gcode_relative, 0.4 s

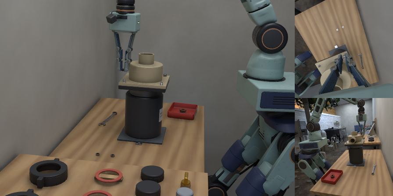R 541 14 290, 1 0 -100, 96 -29 1, 12. Camera 507 1360 571, -4 -96 -28, -100 3 4

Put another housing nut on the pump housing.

G91 G1 X-3.2 Y-12.2 Z-3.5 A0.5 B0.0 C10.7 S0.0
